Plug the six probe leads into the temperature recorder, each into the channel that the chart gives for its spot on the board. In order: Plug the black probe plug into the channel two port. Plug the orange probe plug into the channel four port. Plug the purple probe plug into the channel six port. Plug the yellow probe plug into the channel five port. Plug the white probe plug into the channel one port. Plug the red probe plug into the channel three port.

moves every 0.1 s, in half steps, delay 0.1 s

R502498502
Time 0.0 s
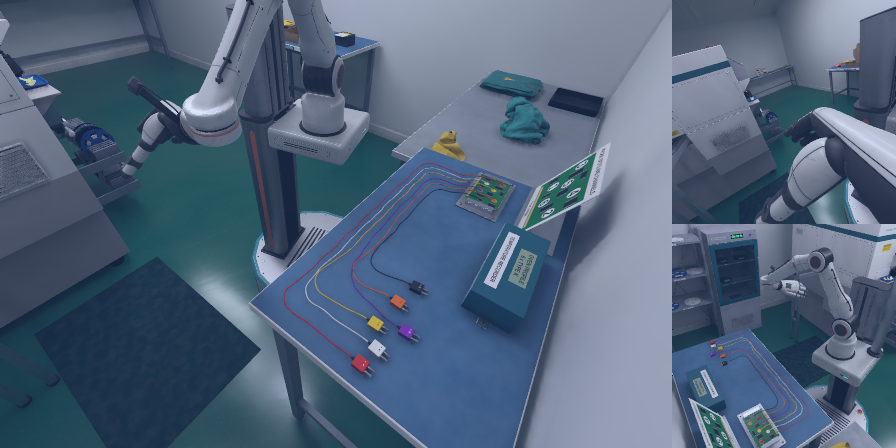C544 R388597407422561491483492598136t521485675i530648677m506649678r482650673l460647646e476512464

B495500500
B483500500
B467500500
B454500500
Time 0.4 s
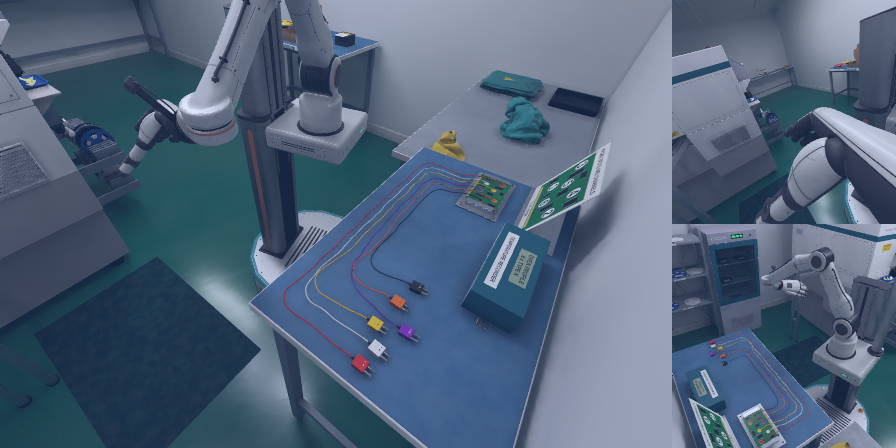C544 R384597408421561492484492598136t521484675i530648677m506649678r482650673l460647646e473512465

B448500500
B447500500
B453500500
B464500500
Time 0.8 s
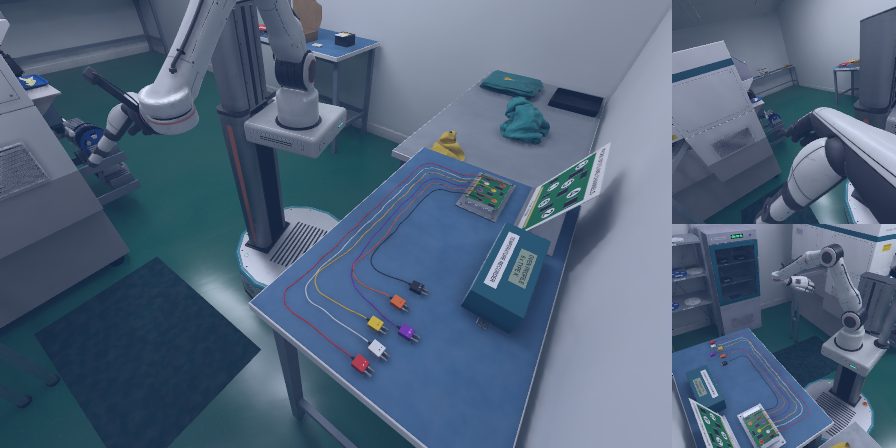C544 R362597417422562492483492598136t521484675i530648677m506649678r482650673l460647646e453512473

B480500499
hold
hold
hold
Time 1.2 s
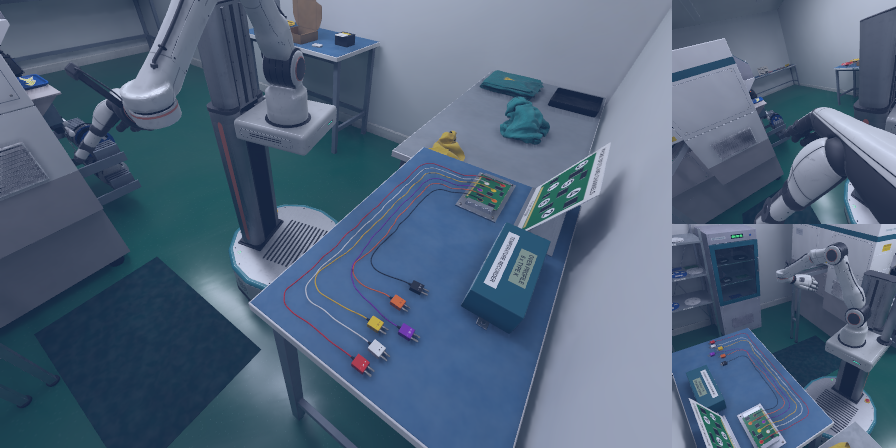C544 R356597420422562491483492598136t521484675i530648677m506649678r482650673l460647646e444512478

hold
hold
hold
hold
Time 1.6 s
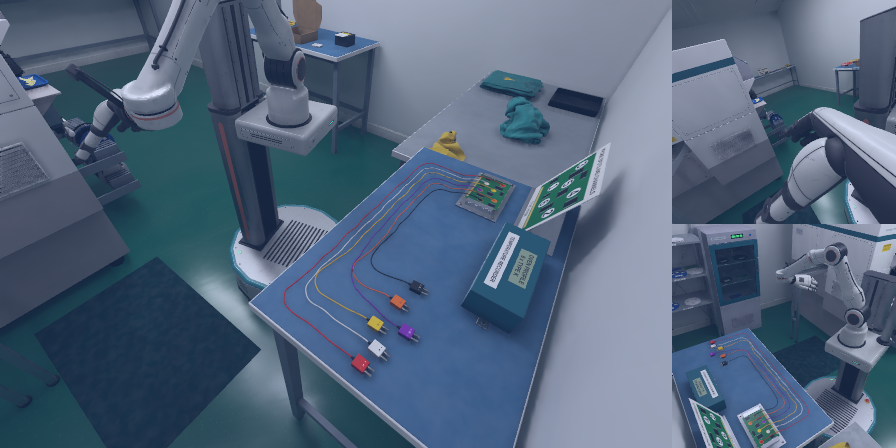C544 R356597420422562492484492598136t521484675i530648677m506649678r482650673l460647646e444512477

hold
Ri499500500m500493500r500499500
Ri496500500m500459494r500474501l501492504
Ri493500500m501424465r501432485l504456508
Ri493500499m503427439r503412443l509416484
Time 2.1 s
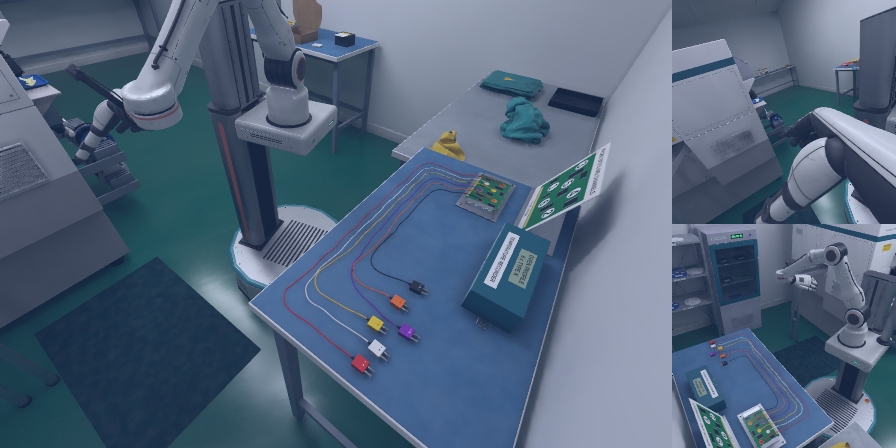C544 R356597420422561492484492598130t521485675i527648677m505622675r482634674l461642649e444512477

Rm504458438r503440428l509419444
Rm503487462r502477440l506458436
Rm500498487r501498474l501493460
Rm500499496l500502484
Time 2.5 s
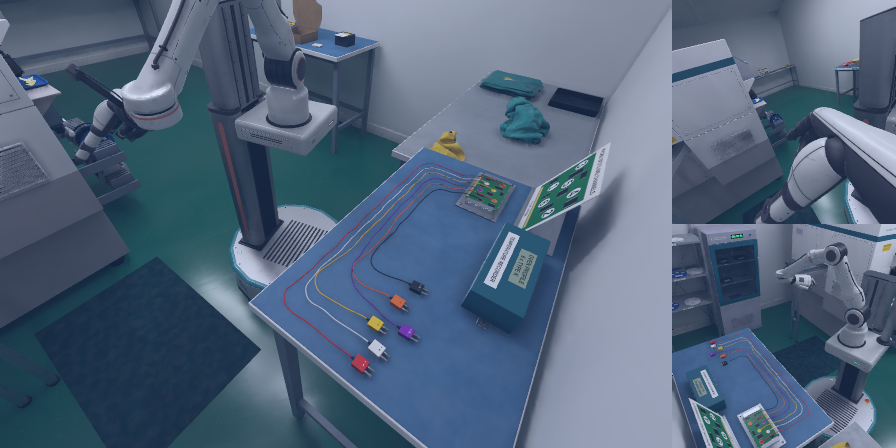C544 R356597420422561492484492598097t521484675i522643678m509562608r485557599l469554595e444512477

Rt500502500i500499500r500500497l501500493
R505500497500498500500t500507501i500494500
R508500489500494498500t500512501i500491500
R517502477501488496500t500516501i500492499
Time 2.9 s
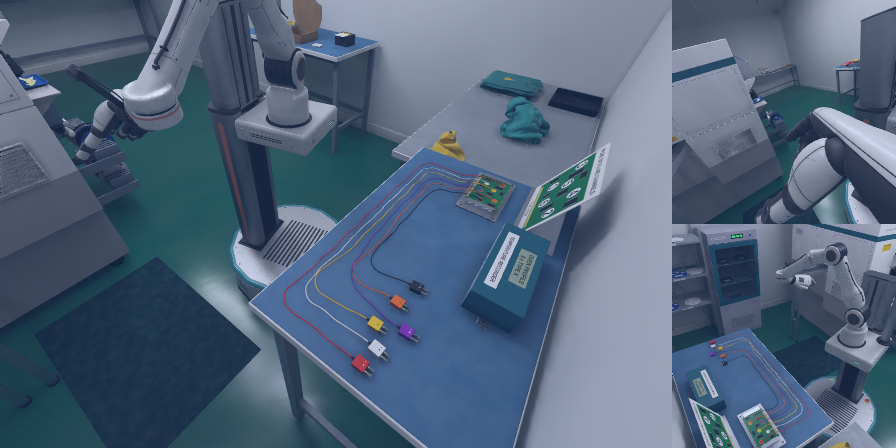C544 R356597419422562491482492598089t522489676i522638679m509562606r486557594l470555585e444512477

R524504462501484496500t500513500i500491499
R535506448503476495500t500512500i500489500
R544508436504470493500t500512500i500488500
R554508428504466493500t500513500i500488500
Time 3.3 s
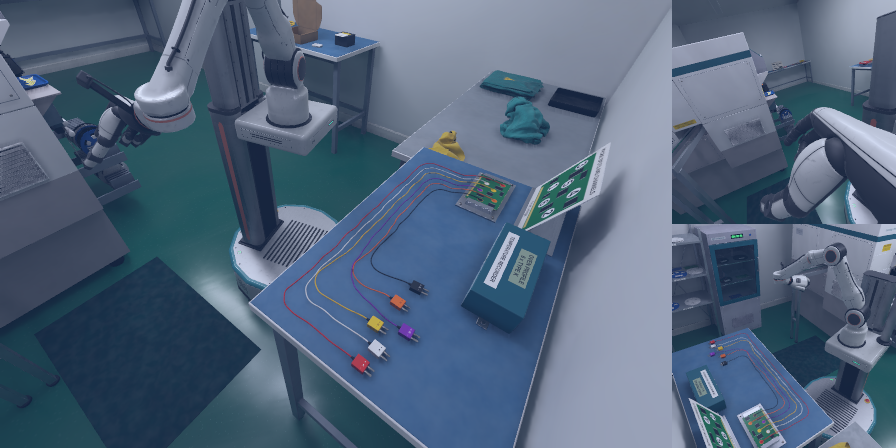C544 R362599409426565481468491594066t522506676i522625678m509562606r486557594l470555585e446512477

R560510427504466493500t500511500i500489496
R564510428504464493500t500509497i500488489
R568510429504464493500t500509491i501488481
R574510432504464493500t500510484i501489483
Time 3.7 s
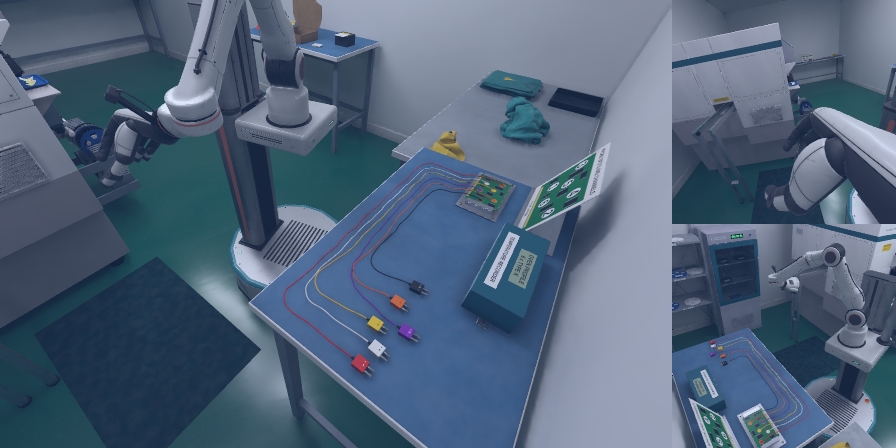C544 R376602392437569466444490583043t522521675i522608670m509562606r486557594l470555585e451511476

R575510434504464493500t501507486i502490490
R579508435504462493500t500503492i501490497
R580508439503464495500t501506492i501494499
R586510442505464495500t502511495i501496500
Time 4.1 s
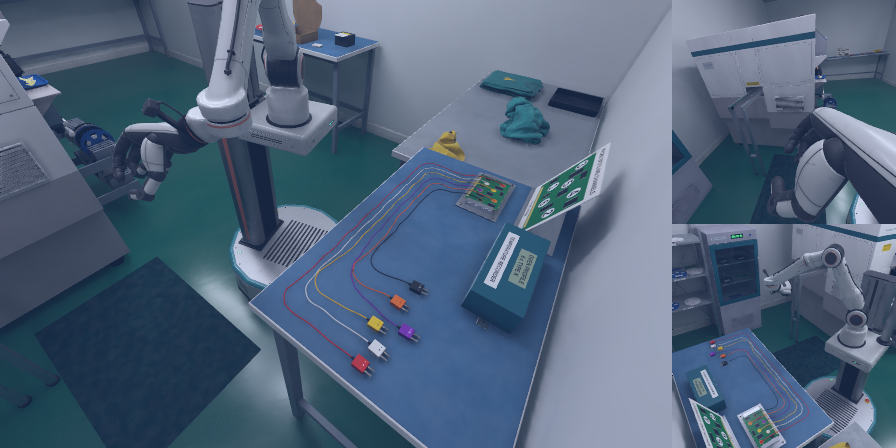C544 R393605376451574453424491565027t523530660i524594657m509562606r486557594l470555585e457511476

R587510447505464495500t502510496
R588508451503464495500t499498501i500498499
R590508453503466495500t500505497i501490496m500500497r500501498l501501498
R591508458503466495500t500502499i499499500m500501500r500501500l501500500
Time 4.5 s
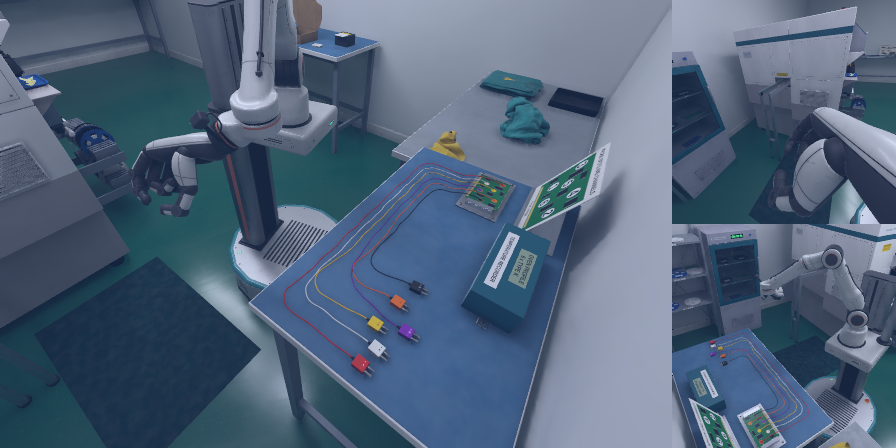C544 R413607364466577446410491543019t523537656i525592656m509561605r486557594l470555585e462511476

R594508461503466495500t501505498i500497500m500501500l501500500
R597508465503466496500t501501501i499504502m500500502r500500501l500500501
R599508468503466496500m500500501
R598508472503466496500
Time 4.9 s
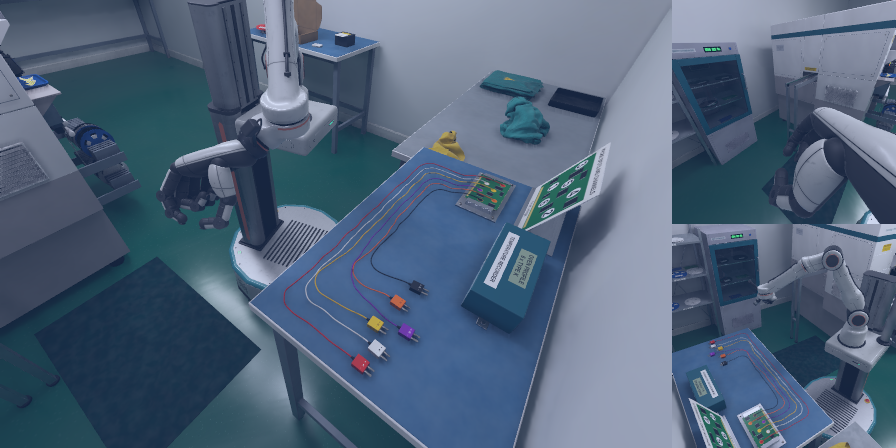C544 R432610356480579442403492522013t524541654i525589656m509562605r486557593l470555584e466511477

R597506475501468496500i500501500
R600508480501468496500
R601508485503466496500
R603510487503466496500
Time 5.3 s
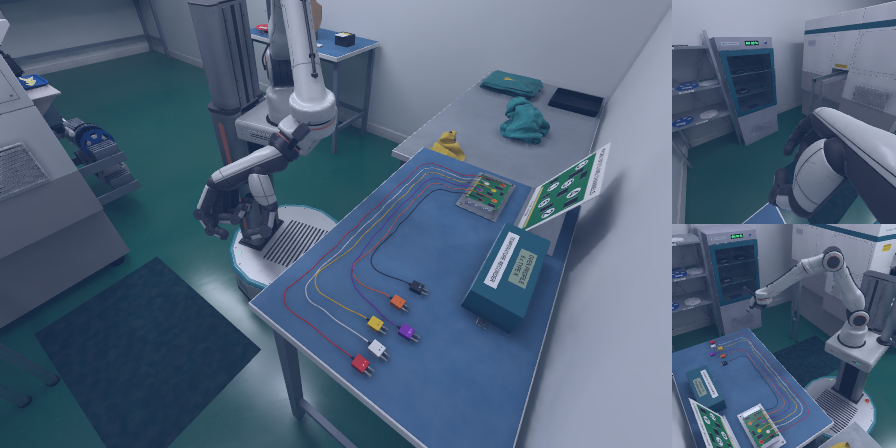C544 R458613350497581441400493495014t524542655i525591657m509562605r486557593l470556585e471511477

R602508491502468498500
R603510495502468498500
R602510499501468496500
R602512503501468496500
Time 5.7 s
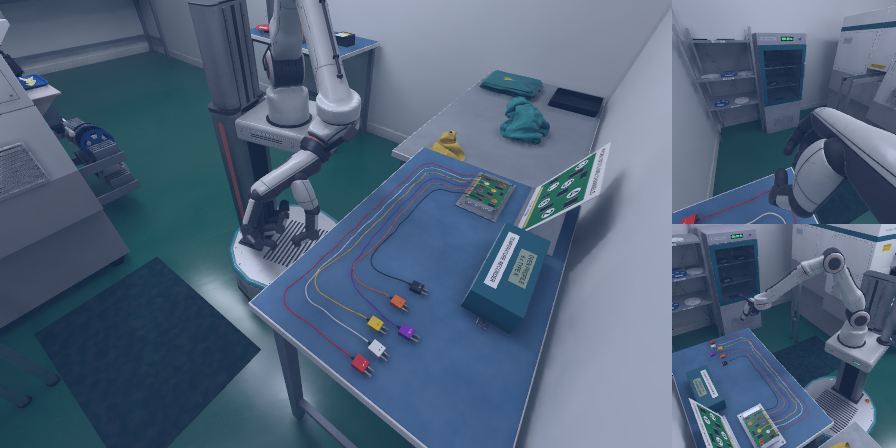C544 R481615348512582444404494472014t525542655i525591657m509562606r486557593l470556585e475511478

R601512505502468498500
R600514509502470498500
R600514513503470496500
R600516519501470496500
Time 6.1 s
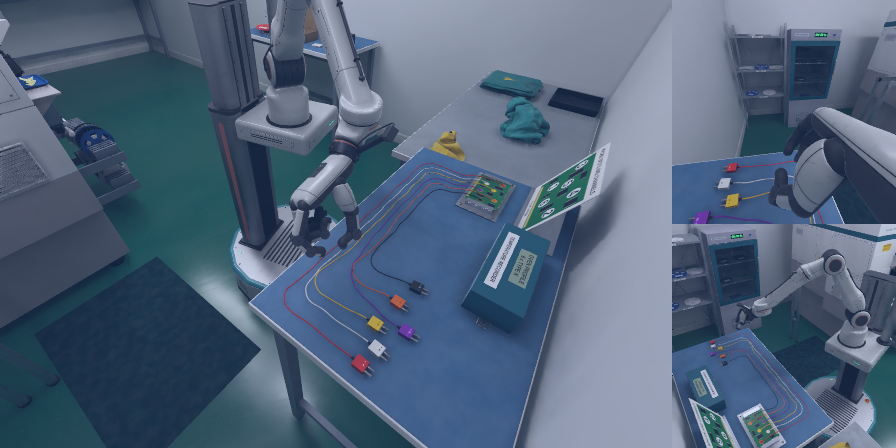C544 R505619349525583449413496451014t525542655i525591657m509562606r486557593l470556585e479512479

R598518521500470498500
R597522525502470498500
R591524525502472498500
R579526525503476496500
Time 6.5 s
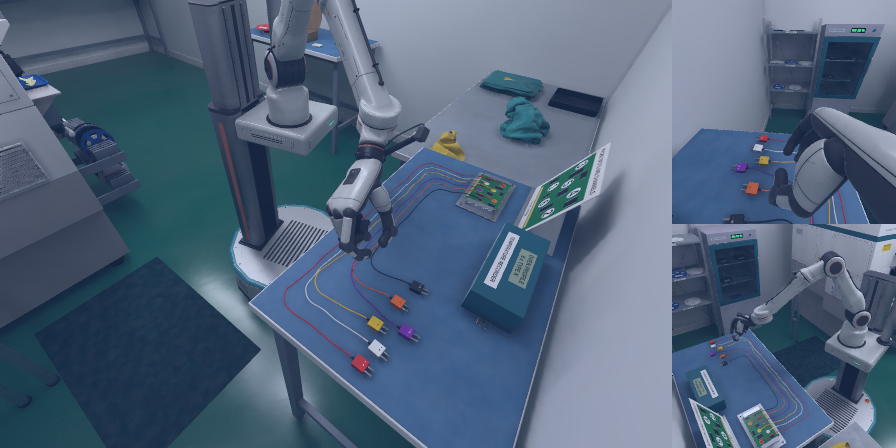C544 R527623354535583457426497433014t525542655i525591657m509562606r486557593l470556585e484513479

R569528523503478496500
R555528520500482498500
R543530517500486498500
R530530512502490498500
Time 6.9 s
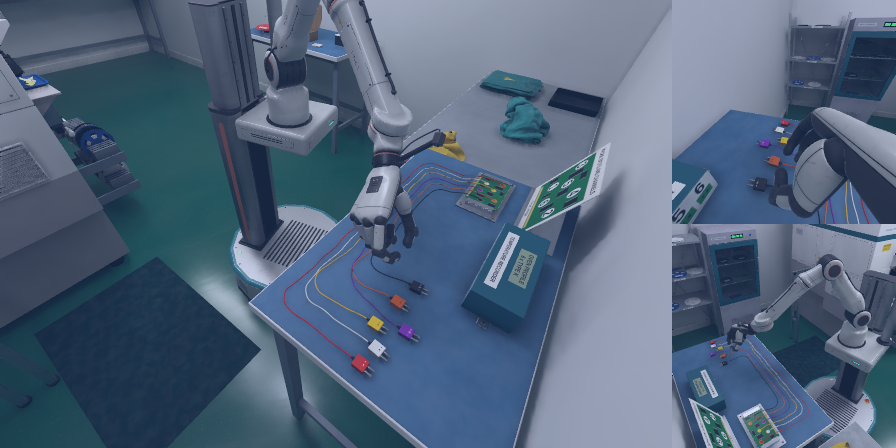C544 R542630359542584464437499423014t525542655i525591657m509562606r486557593l470556585e488515478

R519526508
R509520506500498498500
R504512503500498498500
R498504502
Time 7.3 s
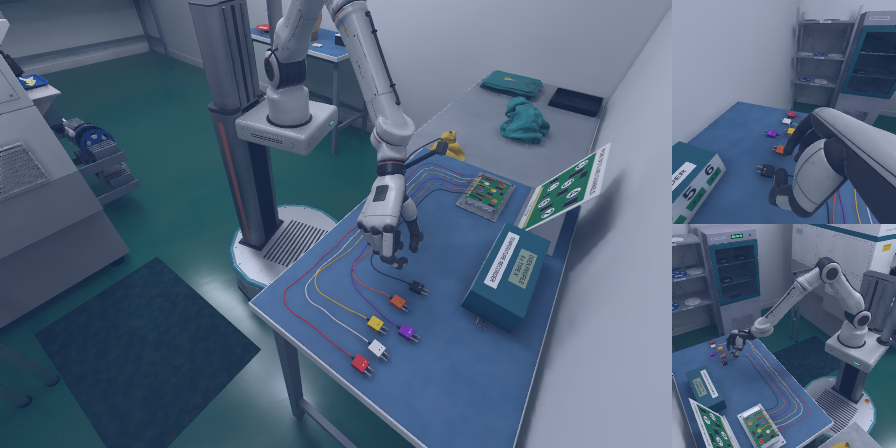C544 R546636361544584467440500420014t525542655i525591657m509562606r486557593l470556585e491518476

hold
hold
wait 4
R497496504
hold
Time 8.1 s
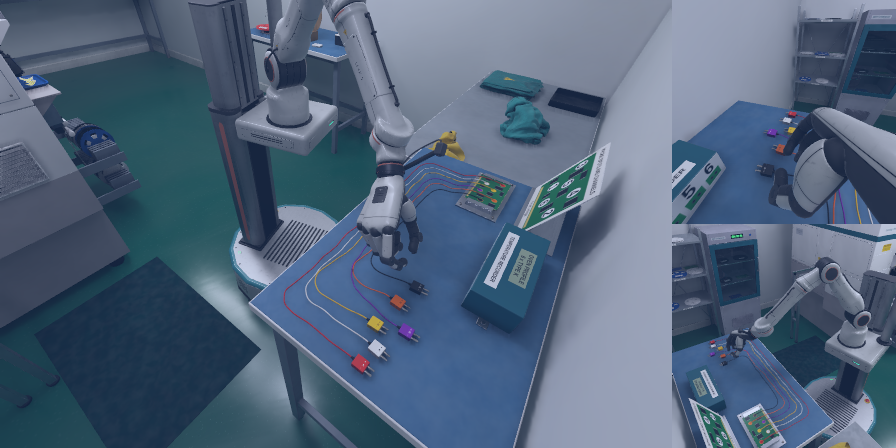C544 R546636360544584467440500420014t525542655i525591657m509562606r486557593l470556585e491518476

R500496502
hold
hold
R502502498500498500500
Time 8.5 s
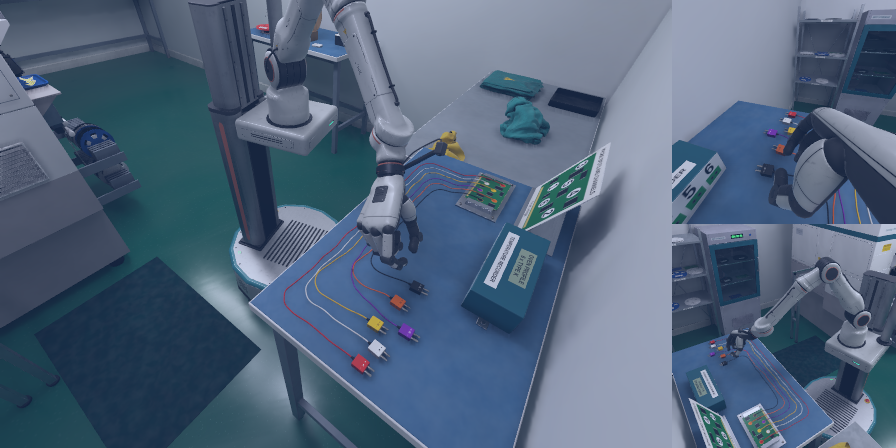C544 R546636361544584467440500420014t525542655i525591657m509562606r486557593l470556585e491518476

R506508491500496500500
R512516482498494500500
R519522475498492498500
R521524476500492498500
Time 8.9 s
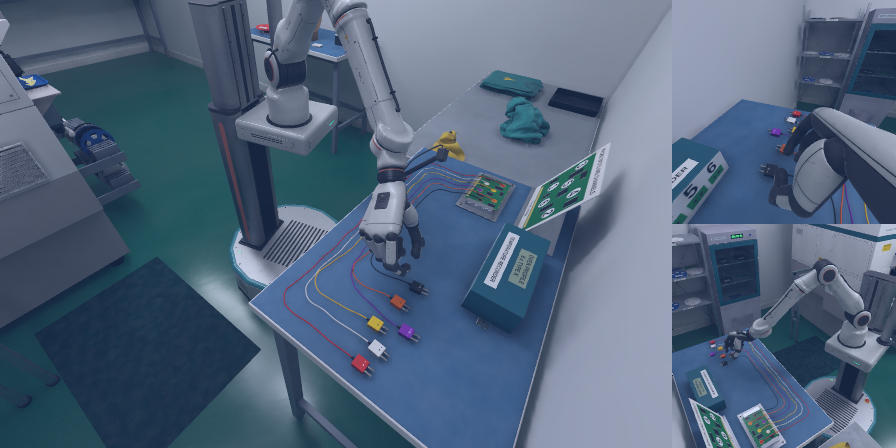C544 R548639358545583469443500418014t525542655i525591657m509562606r486557593l470556585e492520473

R517526479500492500500
R511528486498494500500
R505528495498496500500
R502524500
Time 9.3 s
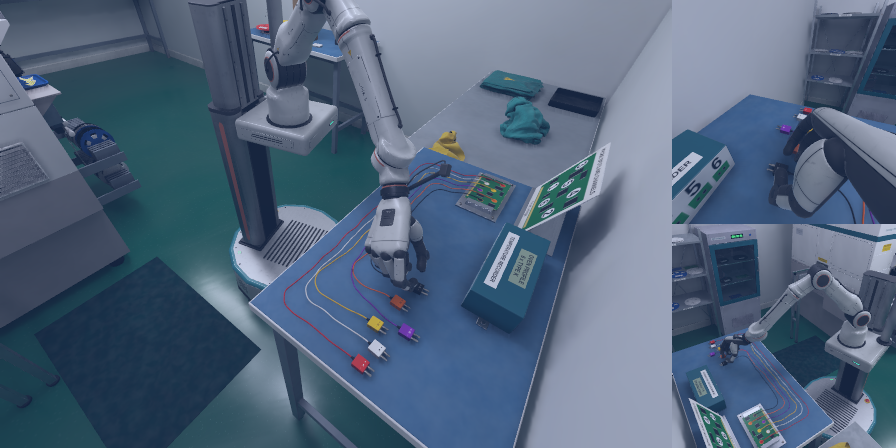C544 R552646353547583471447500415014t525542655i525591657m509562606r486557593l470556585e494526468

R500520500
R500516500
R500514502t500503500i500497500
R500508502t500505500i501495500
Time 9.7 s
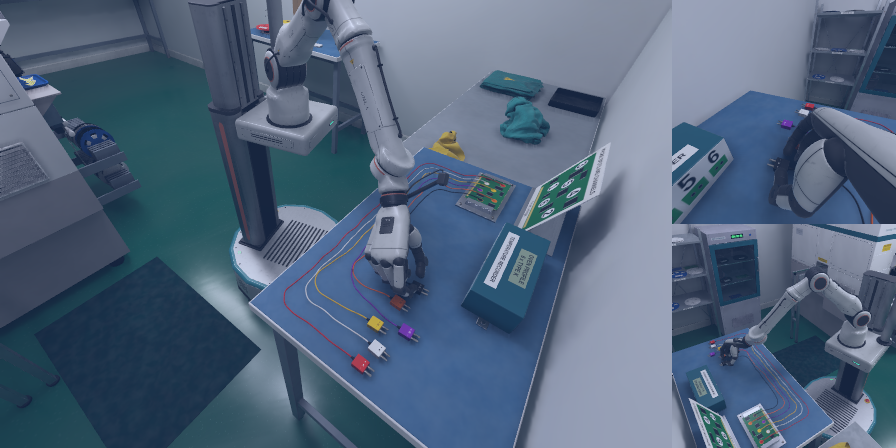C544 R553650353547583471448500415014t525542655i525591657m509562606r486557593l470556585e496529465

Rt500505500
R497500504i501495500
Rt500502500i500495500
Rt500498499i500499499
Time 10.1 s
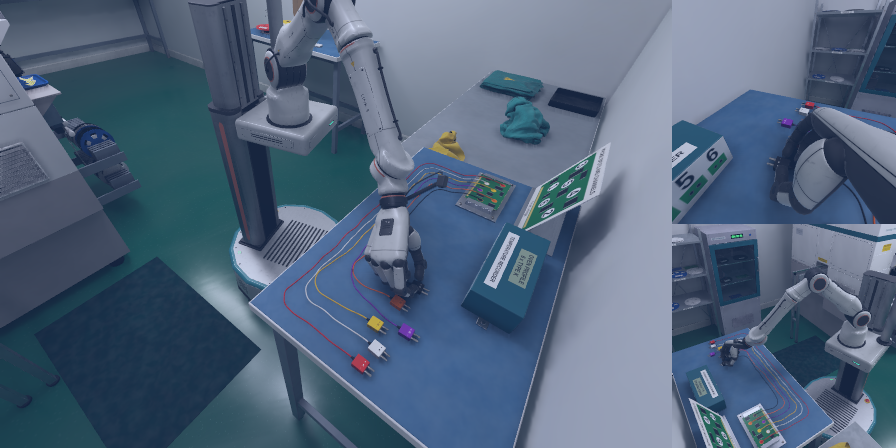C544 R553652353547583471448500415007t525546655i526586657m509562605r486557593l470556585e496529465

Rt500502498i500497498m500500498r500500498l501500498
Rt501505497i501495497m500499495r500500496l501500496
R500496502t501507497i501494497r500500496
R500494502t501508497i501493497m500500495r500500496l501501496
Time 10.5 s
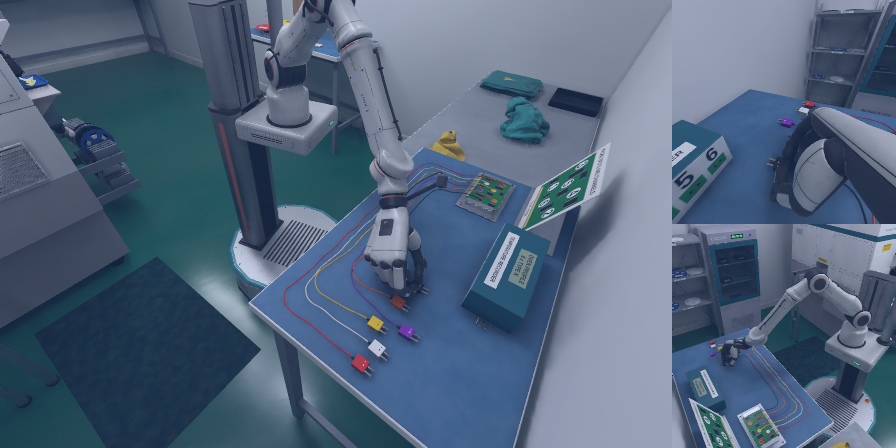C544 R553652353547583471448500415007t525545654i526585656m509561602r486557591l470556582e496530465

R501488504m500500495r500500496l501501496
R503480507r500501496
R506470509t500508497m500500496r500501496l500501497
R515464515i501492497m500500496r500501496l500501497
